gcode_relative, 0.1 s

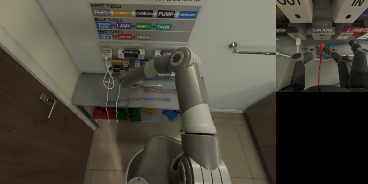R 596 478 886, 62 17 -76, 26 -96 0, 7, tips 0 -17 175, 30 94 176, 0 13 177, -30 95 176. Base. Head 22 60. Camera 2 182 1780, 47 19 -86, 37 -93 0

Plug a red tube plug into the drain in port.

G91 G1 X0.0 Y0.0 Z0.0 A0.0 B0.0 C0.0 S0.0
